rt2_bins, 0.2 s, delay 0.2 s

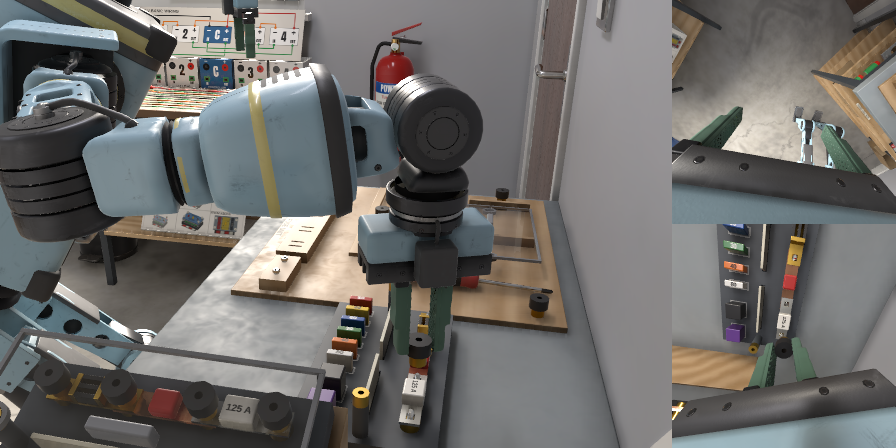R 369 -676 917, 1 1 -100, 99 -16 0, 23. L 418 369 1046, 0 0 -100, 0 -100 0, 110. Base. Camera 128 -1147 1255, 29 87 -39, 95 -32 0

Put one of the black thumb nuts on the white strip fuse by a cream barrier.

0 128 128 120 128 128 128 211 128 128 128 128 128 128 0 128 128 128
